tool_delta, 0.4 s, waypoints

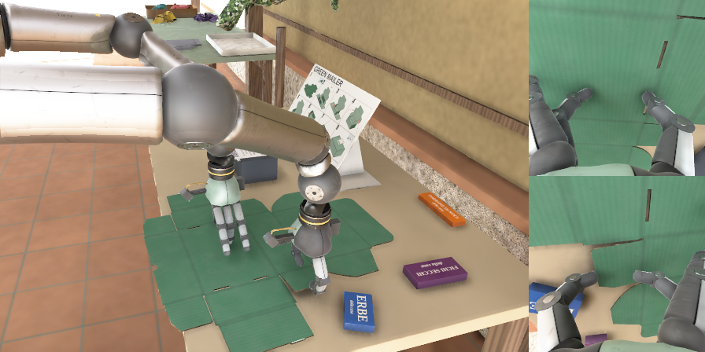R 92 605 711, -4 99 11, -37 -11 92, 48, tips 0 -36 133, 23 102 130, 0 30 130, -23 102 130. L -92 611 883, 0 100 -1, -37 1 93, 74, tips 0 48 145, 23 -103 129, 0 -44 146, -23 -103 129. Base. Camera 631, 1 47 88, 100 -1 0

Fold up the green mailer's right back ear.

R499526470496500500484t500506496i500501499m500500500r500501499 L499502510499500500503t500498501i500500499m500496502r500500499 B500500500
